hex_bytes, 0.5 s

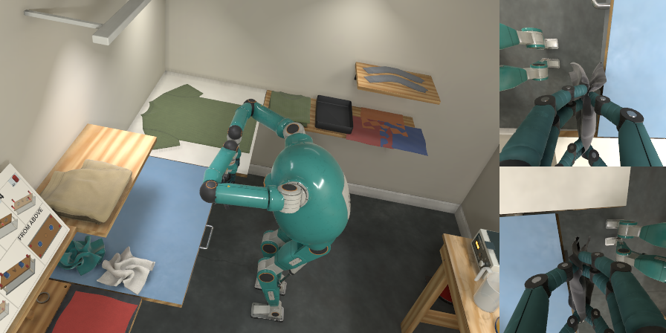R 90 1470 1700, 0 100 -3, 99 -1 -15, 0, tips 0 -11 145, 12 2 145, -12 0 147. L 74 1470 1589, 0 100 2, -98 0 17, 0, tips 0 14 145, 12 -2 145, -12 0 147. Base. Camera 2351, 8 64 76, 99 -13 0

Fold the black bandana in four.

80159C8C183680380FFFF800800800800800800800800800809A598B77C58067F0FF0800800800800800800800800800800800800
